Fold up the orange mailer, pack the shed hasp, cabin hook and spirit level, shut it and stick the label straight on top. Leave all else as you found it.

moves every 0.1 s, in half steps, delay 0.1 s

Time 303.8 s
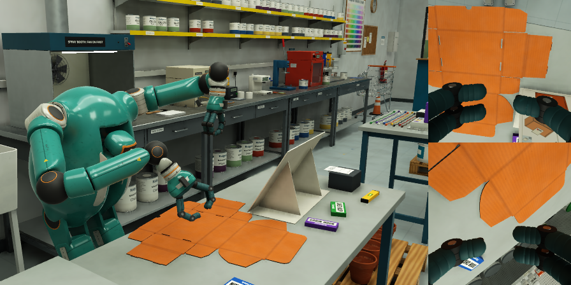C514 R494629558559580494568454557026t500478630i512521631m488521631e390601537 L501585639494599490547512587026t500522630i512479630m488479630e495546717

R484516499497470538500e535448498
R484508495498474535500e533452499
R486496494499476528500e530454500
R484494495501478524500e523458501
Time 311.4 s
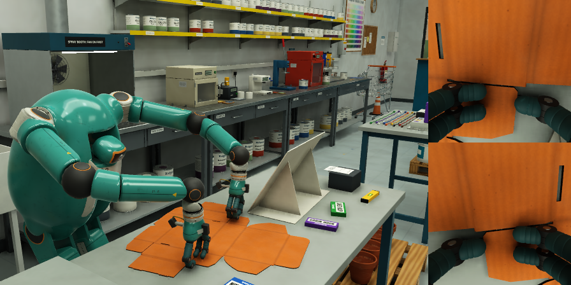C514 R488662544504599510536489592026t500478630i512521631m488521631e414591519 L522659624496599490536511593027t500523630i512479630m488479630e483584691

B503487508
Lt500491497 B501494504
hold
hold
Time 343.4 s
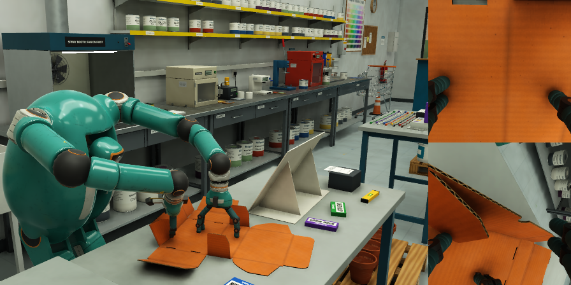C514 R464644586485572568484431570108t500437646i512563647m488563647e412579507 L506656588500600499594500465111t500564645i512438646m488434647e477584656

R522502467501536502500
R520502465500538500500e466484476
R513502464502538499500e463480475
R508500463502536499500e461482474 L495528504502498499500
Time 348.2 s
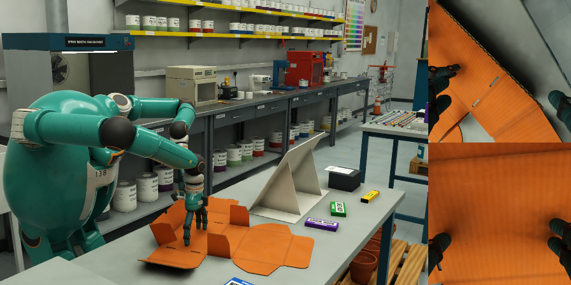C514 R484656581500600500531500595109t500436646i512563647m488563647e436563535 L474637630516588454473548583109t500564645i512437646m488437647e465576731

L487528488479500495500
hold
hold
hold
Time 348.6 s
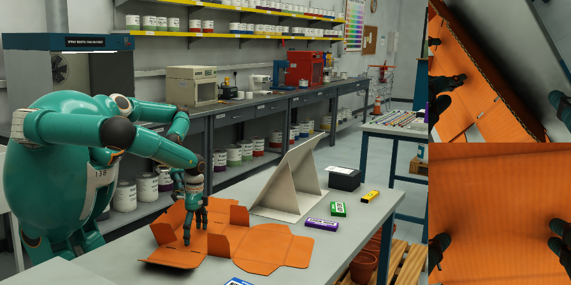C514 R484656581500600500531500595109t500436646i512563647m488563647e436562535 L471643627519579441475562574109t500564645i512437646m488437647e461584735

hold
R500506500
R500512500
R500514500
R500514500
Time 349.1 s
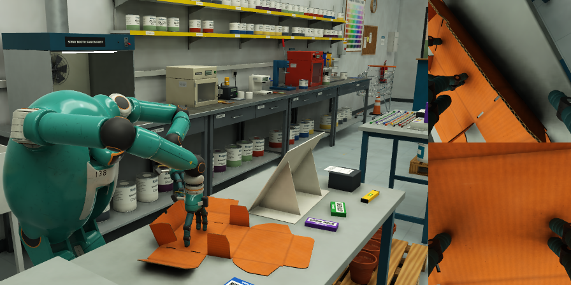C514 R484657581500600500531500595109t500436646i512563647m488563647e436563535 L471643627519579441475562575109t500564645i512437646m488437647e461584735

R499518498
R499522498500500500500
hold
Ri500501500
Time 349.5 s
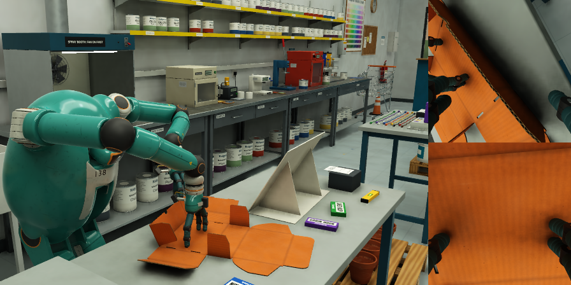C514 R484658581500600500532500595110t500435645i512562647m488562647e436564536 L471644627519579441475562575109t500564645i512437646m488437647e461584735

hold
Ri500502499m500501499
R499524496t500502501 L506500498
R499526496m500502499 L521498495499500498500
Rt500503501i500503500 L539498490497500497500
Rm500502500 L550496493490500497500
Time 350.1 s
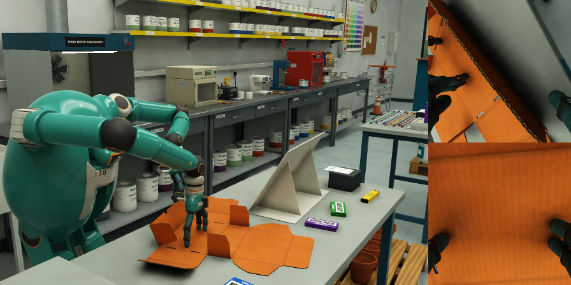C514 R484658582500600500532500595110t500435645i512562646m488562646e436564536 L473644627520579441475562575109t500564645i512437646m488437647e461584735

L552496498486502496500
Rt500503502i500503501 L545498497489512498500
L536498487493522498500
L529498479496528499500
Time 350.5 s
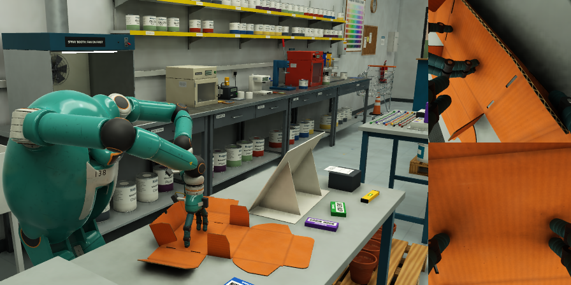C514 R484658581500600500532500595111t500435645i512562646m488564646e436564536 L482643626519573435480568570110t500564645i512437646m488437647e461581735

Rt500504501m500499500 L522500477499532498500
L518500472499536498500t500499501e528482465
L513500470500536500500
Ri500503500 L506498468500536500500
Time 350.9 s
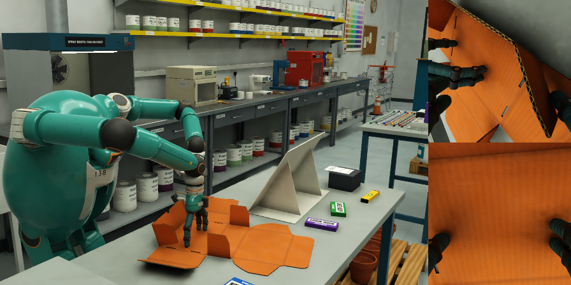C514 R484658581500600500532500595110t500435646i512563647m488564646e436564536 L487643621503572431497569572111t500565645i512437646m488437647e466577730

L499502466500538500500
Ri500503500 L496500465498538501500
L492500467498536501500t500498500
L487502469500536500500
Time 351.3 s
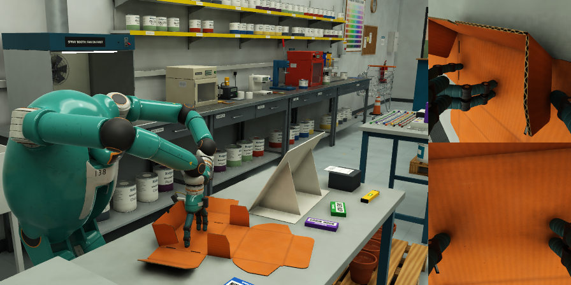C514 R484658581500600500532500595110t500436645i512563647m488563646e436564536 L486642614484572432517569570111t500565646i512437646m488437647e471581721

L483502470500536500500t500498500
L480500473500534500500
L478500474500534500500
L475500477498536501500e516508456
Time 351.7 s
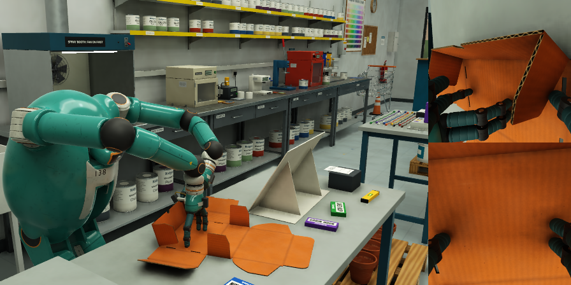C514 R484658581500600500532500595110t500436645i512563647m488563646e436564536 L481642608466572439535569563110t500564645i512437646m488437647e474586712

L470502481498536501500
L467502486500534500500t500498501
Rt500504502i500504500 L467500491500534500500
L466500495500534500500
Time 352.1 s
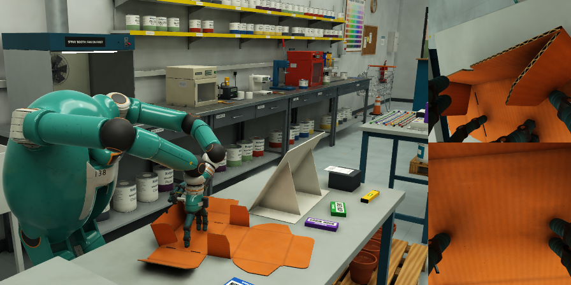C514 R484658581500600500532500595110t500436645i512563647m488563646e436564536 L474642604452572450551570551110t500564645i512437646m488437647e477588703

L470502498501530502500
Rt500504501 L483502500501518502500
Ri500504499 Lt500499500
hold
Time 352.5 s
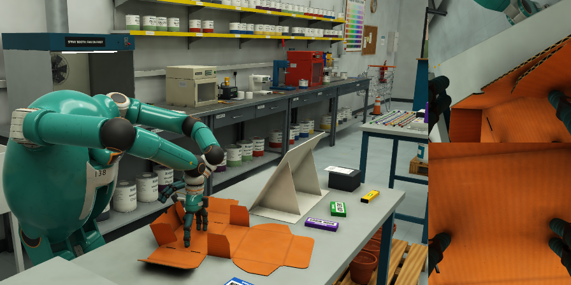C514 R484658581500600500532500595110t500436646i512563647m488563646e436564536 L467642604442572461560570539109t500563646i512437646m488437647e478589697

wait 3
L503502497
hold
L504504499t500500499
hold
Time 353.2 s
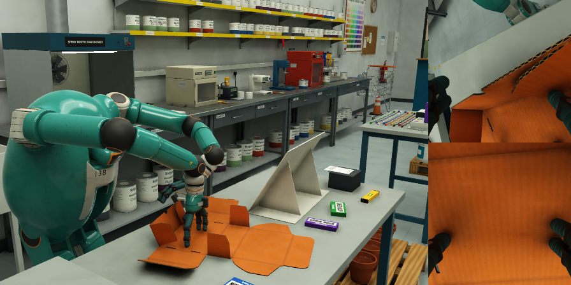C514 R484658581500600499532501595110t500436646i512563646m488563646e436564536 L467642604442572461560570539109t500563646i512437646m488437647e478589696

Ri500503500 L504502499
Rt500504500 L506502498500498500500t500501500
L517502500500484500500
L529502503500470500500
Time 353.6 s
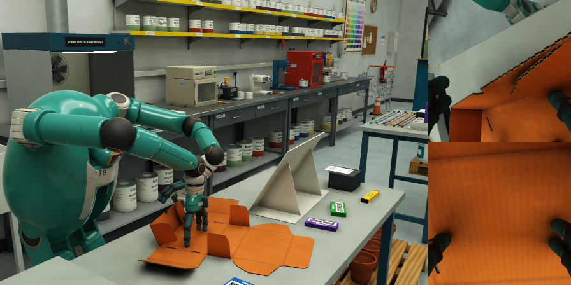C514 R484658581500600499532501595110t500436646i512563646m488563646e436564536 L468642604442572461560569540109t500563645i512437646m488437647e478589696

Rt500503501 L537502508501466502500e494488536
L538502510501466502500
L536500513500464500500
Rt500504502 L533502516500464500500t500501501
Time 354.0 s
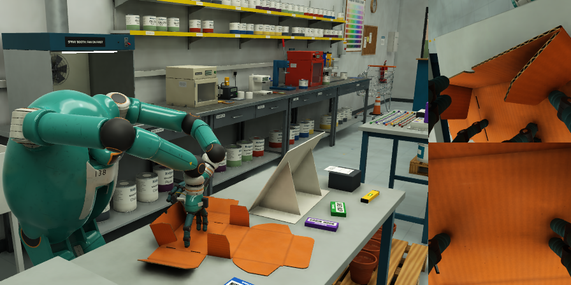C514 R484658581500600500532500595110t500436645i512563646m488563646e436564536 L475642605453572449549570553110t500564645i512437646m488437647e477587704

R499528498 L530502519500464500500
L525502523500464500500t500500501
L522502526500464500500t500499500
L520504527500466500500
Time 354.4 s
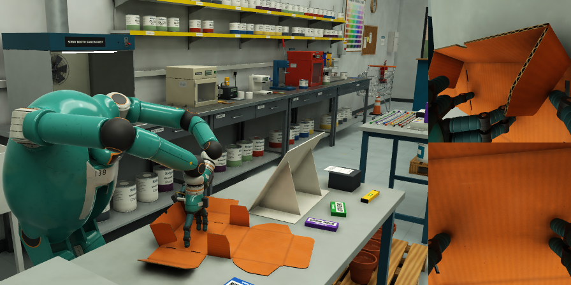C514 R484658581500600500532500595110t500436645i512563646m488563646e436564536 L481642609469572438532569564111t500565646i512437646m488437647e474585714

L518502527500466500500e485472541
L516500526503466501500
Rt500504502 L503492520509468501500
R499528498 L488484513517472500500
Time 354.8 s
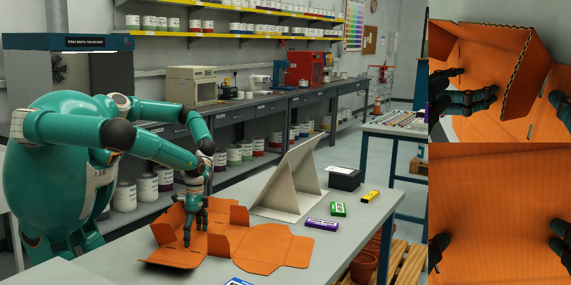C514 R484658581500600500532500595110t500436645i512563646m488563646e436564536 L485642615486572432514569571110t500564646i512437646m488437647e470580723

L476478504523474500500
L471474502526476501500
Ri500503500 L468474501528476501500
Rt500504501 L466476499529476503500
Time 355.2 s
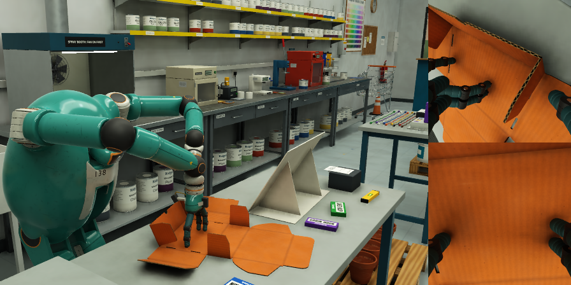C514 R484658581500600499532501595110t500436646i512563646m488563646e436564536 L480638617499582443499557582110t500564646i512437646m488437647e472570722

L463484492527478503500
L459494481524480502500
L461518467515486499500
Ri500503501 L470534458e522526435
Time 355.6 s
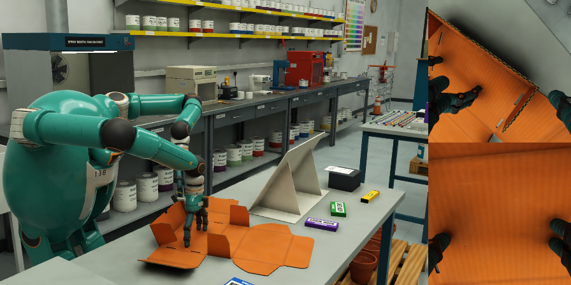C514 R484658581500600499532501595110t500436646i512563646m488563646e436564536 L471634616506592461484540590110t500564646i512437646m488437647e477567712

L494530460
L521514465501500502500
L534502475
L536496483
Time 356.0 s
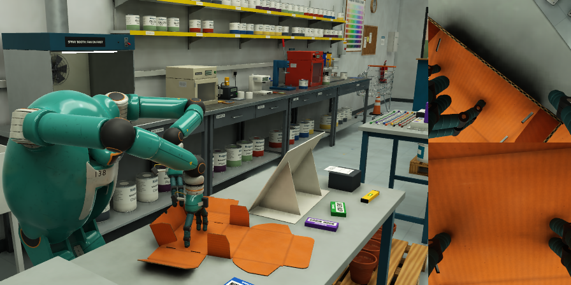C514 R484658581500600500532500595110t500436646i512563647m488563646e436564536 L469639608508593463482538591110t500564646i512437646m488437647e480572701

Rt500504500i500503499 L536496487
L533498491
L521500495
hold
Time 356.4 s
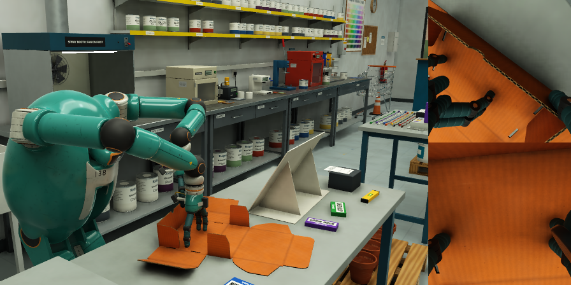C514 R484658581500600500532500595110t500436645i512563647m488563646e436564536 L476638605507593463482538591110t500564646i512437646m488437647e481571699

Lm500499500
Rt500504502i500502500
L502500499t500496500i500505500m500504500
L485498505t500488500i500513500m500511500
L469494515t500488500m500511500
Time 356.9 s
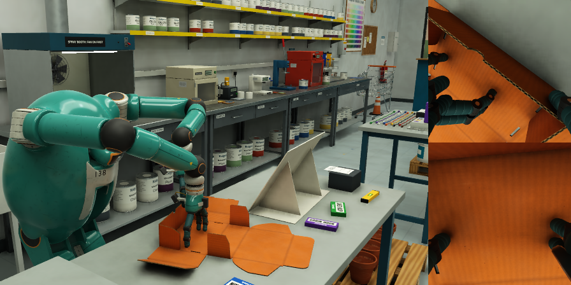C514 R484658581500600500532500595110t500436645i512563646m488563646e436564536 L476638605507593463482538591108t500564646i512438646m488439647e481571699

L475478526t500491500i500512500m500512500
L495458534500502500500t500495500i500513496m500512497
Rt500505502 L521454535500510500500t500496500i500512492m500512493
L540462530501520502500t500494500i500514486m500513487
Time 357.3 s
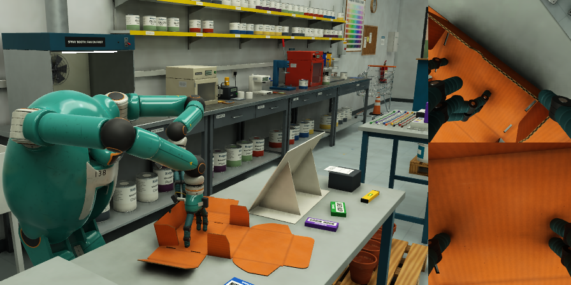C514 R484658581500600500532500595110t500436645i512563646m488563646e436564536 L472632610508592463482538591081t500552646i512454646m488454646e480567704

L552480520499528503500t500492497i500512488m500511487
L553496511498532501500t500491493i500511492m500510491
L553504507498534501500t500491490i500508497m500509496
Rt500505501 L554506504498534501500t500487487i500504499m500502499
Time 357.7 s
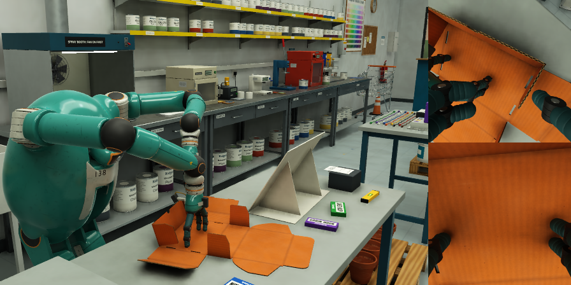C514 R484658581500600499532501595110t500436646i512563646m488563646e436564536 L481627615500592461500539592056t500543643i512471632m488470632e477563711

L556508503500534500500t500489490i500503500m500504500e504506488
L561510499504534499500t500492494e510506473
L574514488513524493500t500494498e519504446
L584520479524514489500t500502503i500502499m500502499
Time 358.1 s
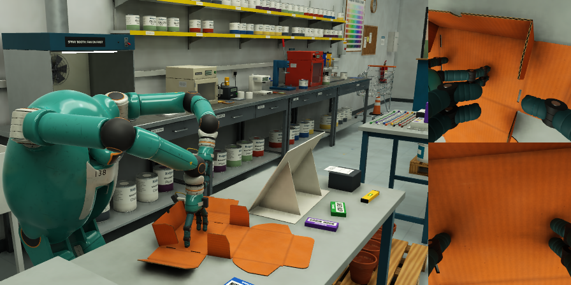C514 R484658581500600499532501595110t500436646i512563646m488563646e436564536 L493628616490592463523538589037t500529630i512476631m488475631e478565709

L584522472531506485500t500497500i500506497m500506497
L583522471533502484500i500499500m500500499
L583526471531500485500i500498501m500499501
L581526471528498484500
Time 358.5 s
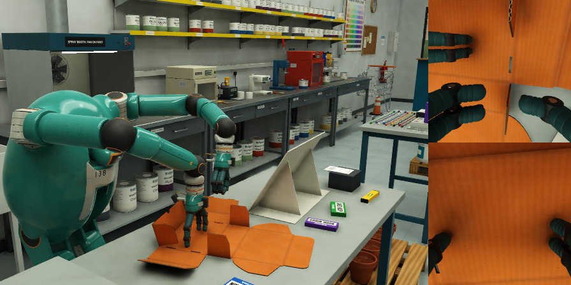C514 R484658581500600499532501595110t500436645i512563646m488563646e436564536 L510632611497598483532518593031t500527630i512479629m488479629e483566689

Ri500502501 L574526474521498488500
L564524477511500494500m500499500
Ri500501501 L540518486503500497500
L516508497
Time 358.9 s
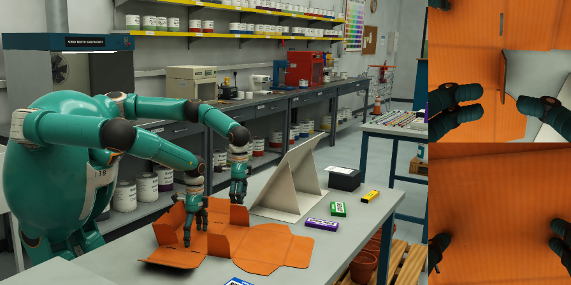C514 R484658581500600500532500595110t500436645i512563647m488563646e436564536 L526637606504600498532501595032t500525629i512476631m488476631e482569668

hold
hold
hold
Ri500501500
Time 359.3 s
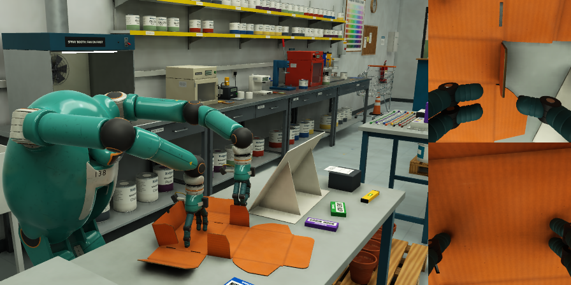C514 R484658581500600500532500595110t500436645i512563647m488563646e436564536 L527638606505600498532501595032t500525629i512476631m488476631e482569667

L504504499
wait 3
L506520504t500498500i500501500m500501500e499502496
Ri500501500 L509538507t500493498i500505498m500505498
L508544506t500498499i500502499m500502499
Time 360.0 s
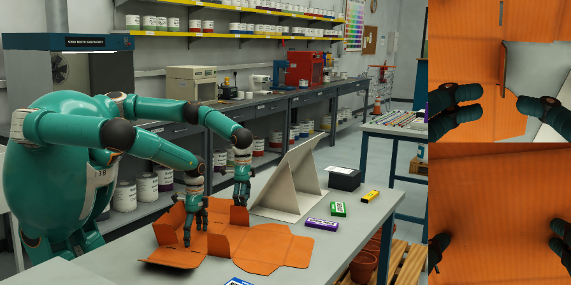C514 R484658581500600500532500595110t500436645i512563647m488563646e436564536 L528639606505600498532500595032t500525629i512476631m488476631e482570666

L505546502t500493497i500506498m500506498
L504542501t500501500i500501500m500501500
L504540499t500496499i500504499m500505499
L504526499t500503502i500498501m500498501
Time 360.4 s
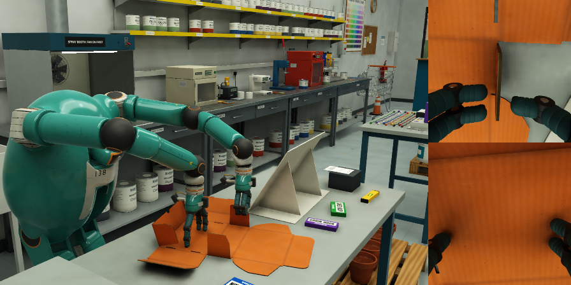C514 R484658581500600499532501595110t500436645i512563646m488563646e436564536 L528649607505600498532501595021t500519627i512481629m488481629e481575665

Li500498502
hold
Li500499501m500499501
Lt500495501i500504500m500503501
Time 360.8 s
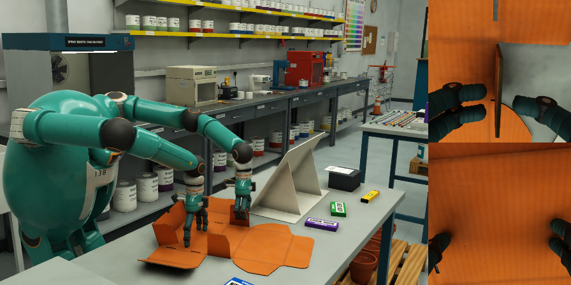C514 R484658581500600499532501595110t500436645i512563646m488563646e436564536 L529652607505600498532500595025t500521629i512479631m488479630e481577665

Li500505500m500504501
Lt500495500i500505500m500505500
Ri500501501 Lt500497500i500505500m500505500
Lt500498500i500505500m500505500
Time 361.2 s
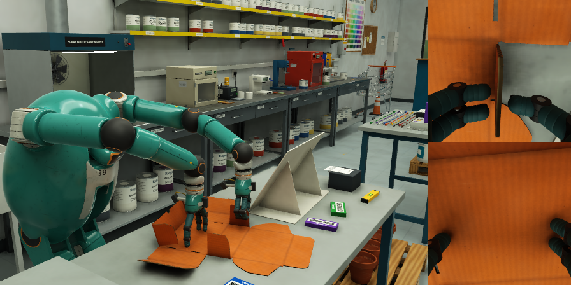C514 R484658581500600499532501595110t500436645i512563646m488563646e436564536 L529652607505600498532501595016t500516630i512484631m488483631e481577665

Lt500497500i500505500m500505500
Lt500497500i500505500m500505500
Lt500496500i500505500m500505500
Lt500496500i500505500m500505500
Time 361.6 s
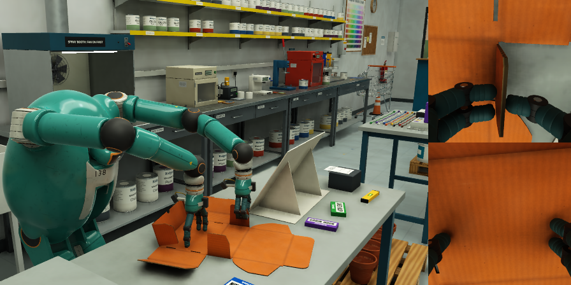C514 R484658581500600500532500595110t500436645i512563647m488563646e436564536 L529651607505600498532501595007t500513630i512490631m488489631e481577665

Rt500506502 Lt500496500i500505500m500505500
Lt500496500m500505500
Lt500498497i500502498m500502498
Lt500494494i500506495m500505496
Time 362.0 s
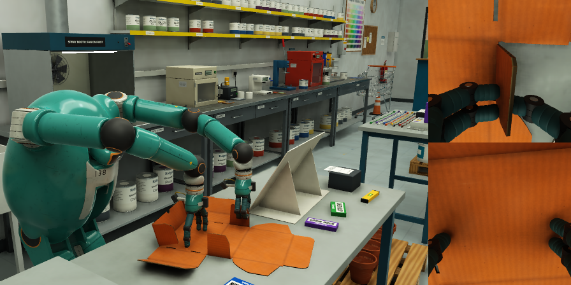C514 R484658581500600500532500595110t500436646i512563647m488563646e436564536 L529651607505600498532501595000t500510631i512493632m488493631e481577665

Lt500489491i500509493m500508494
Li500510494
Lt500488493m500509495
L503502503t500489493i500511494
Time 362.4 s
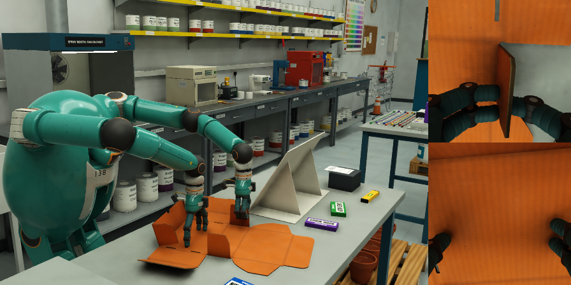C514 R484658581500600499532501595110t500436646i512563647m488563646e436564536 L528652606505600498532501595000t500509629i512493630m488494630e481577665

Rt500505501
Lm500510494
Ri500501500 L503502503502500499500
Ri500500501 L496494506
Ri500500501 L487486511501500497500
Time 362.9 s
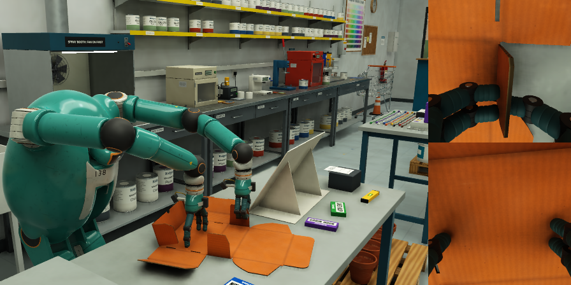C514 R484658581500600500532500595110t500436645i512563647m488563646e436564536 L528651606505600497532501595000t500509629i512493631m488494630e481576666

Ri500499500 L481482513
Ri500499500 L478482514500500500500
Ri500499500 L474484511499500498500
L474486511
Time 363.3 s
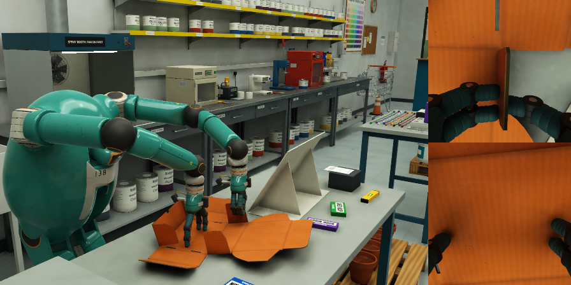C514 R484658582500600499531501595111t500436645i512564646m488563646e436564536 L524648608507600497532501595000t500509629i512494631m488494630e482573672

Ri500498501m500499501 L472488510502500499500
R500526494502502499500i500497501 L470488511499500498500i500511492m500508495e503480527
R500528494i500496501 L469492509e501480527
L467498509500500500500
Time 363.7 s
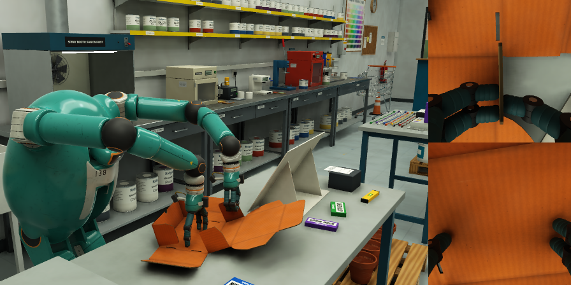C514 R484658582500600499531501595111t500437645i512566646m488565646e436564537 L519646611510599497532500595000t500509630i512494632m488495630e483570678

Rt500504501i500495501m500497501 L467502508500502500500
Ri500495502 L465510508500502500500i500512491m500507497
Rm500496502 L465516508
Ri500494502 L465522510501500502500
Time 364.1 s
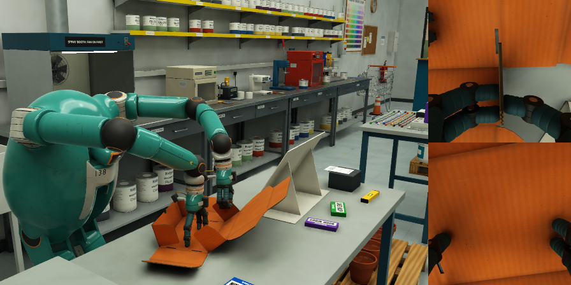C514 R485658582500600499531501595111t500436645i512565646m488565646e436564537 L513645613512599495532501595000t500510629i512494631m488495629e483568683

Rt500504502 L465528510500500500500
Rm500496501 L467530509502502499500
Ri500494502m500496501 L480526505
Rm500496501 L492520501
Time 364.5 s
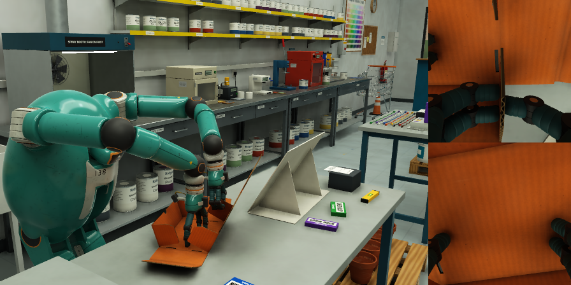C514 R485658582500600499532501595111t500436645i512564647m488564647e436564537 L507647615514599495531500595000t500509627i512494631m488494629e482568687

Ri500494501m500496501 Lt500490495
Rt500504501i500496501m500498501
Rt500506501i500495501m500496501 L498518501
Rt500509501i500493501m500493501
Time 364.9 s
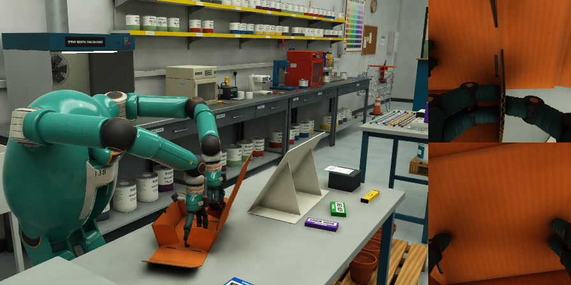C514 R485658582500600499532501595111t500435646i512564647m488564647e436564537 L506647615514599495531500595000t500510627i512494631m488494629e483568687

R497528492t500510502i500492502
Rt500509502 L497520499
Rt500508501i500493501m500494501
Rt500506501i500495501m500496501
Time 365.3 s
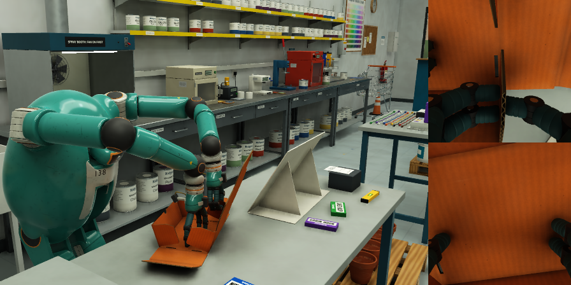C514 R485658582500600499532500595111t500436645i512564646m488563646e436564537 L506648615514599495531500595000t500510627i512494630m488494629e483568687

Rt500504501 Lt500490496i500512491
Ri500496501m500497501
Rt500503501 L500520500
Rt500502501i500497501m500498501
hold
L497518499501500504500
R497528492 L494522500502492506500
Rt500501501i500498501 L490524501505486507500
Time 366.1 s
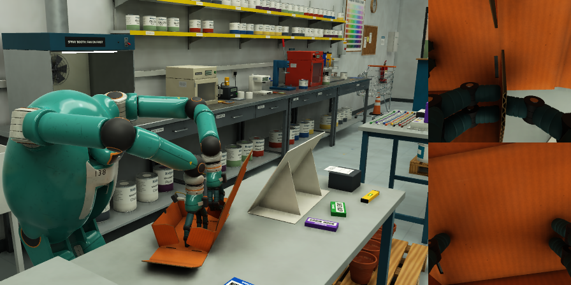C514 R485658582501600499532500595111t500436645i512565646m488564646e436564537 L506648615514599495531501595000t500510627i512494630m488495629e483569687

L488524502
Rm500499501 L487522505
Rt500502501i500497501m500498501 L487522507
Rt500503501i500496501m500497501 L487522507
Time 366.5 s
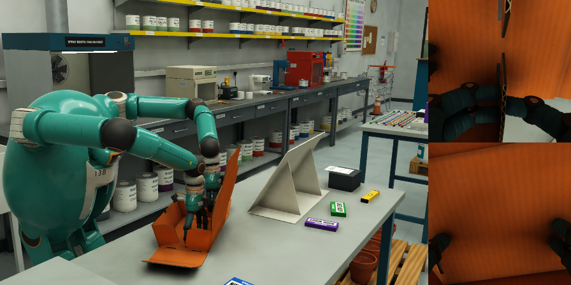C514 R485658582500600499532501595111t500436645i512565646m488564646e436564537 L504649615512599497525500597000t500510628i512495630m488494629e483570686

Rt500504501i500495501m500496501 L489522506501498502500
L489522506
L493518505
L495518504
